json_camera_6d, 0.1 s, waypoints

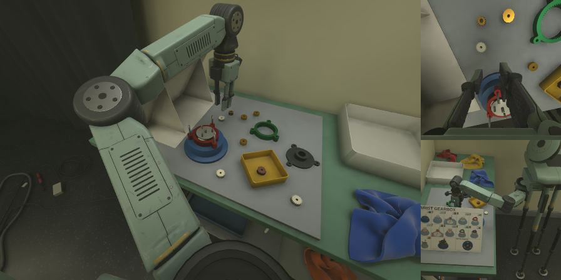R 42 -138 604, 0 71 70, 73 48 -49, 30. Base. Head 18 45. Camera 459, 0 -71 -71
{"arm": {"position": [0.042, -0.138, 0.604], "rotation": [0.683, -0.513, 0.520, 0.731, 0.475, -0.490], "gripper": 0.030}, "base": [0.000, 0.000, 0.000], "head": [0.314, 0.786]}

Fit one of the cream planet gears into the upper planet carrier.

{"arm": {"position": [0.086, -0.159, 0.689], "rotation": [0.618, -0.557, 0.555, 0.786, 0.437, -0.437], "gripper": 0.030}, "base": [0.000, 0.000, 0.000], "head": [0.301, 0.784]}
